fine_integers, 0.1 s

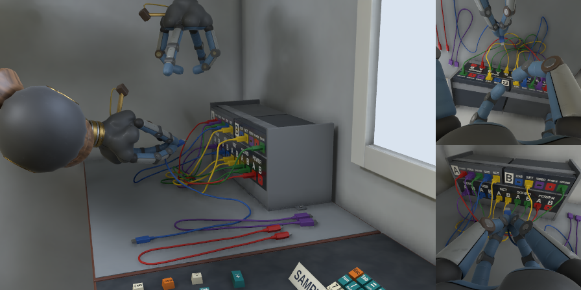R 546 273 953, 77 58 -26, 29 -68 -67, 1, tips 0 -7 180, 9 3 183, 0 13 179, -14 -1 179. L 595 337 1118, 0 -1 -100, -98 20 0, 24, tips 0 22 163, 146 0 158, 0 -22 163, -145 0 158. Base. Camera 728 -830 1209, -5 97 -23, 100 5 -3
54604,27259,95303,-20048,1191,-11724,57,0,-721,18046,936,261,18310,0,1296,17942,-1364,-139,17877,59471,33721,111844,19815,-24324,96,2424,0,2203,16305,14559,7,15774,26,-2181,16281,-14541,20,15781,0,0,0

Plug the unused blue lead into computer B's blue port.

53050,31929,94596,-20410,2190,-12371,0,0,665,17232,-1378,-22,17115,1,-389,16983,199,15,17012,58233,37798,110834,22425,-21909,-21,2420,0,2197,16311,14566,7,15766,34,-2152,16261,-14564,21,15760,-15,-11,-1
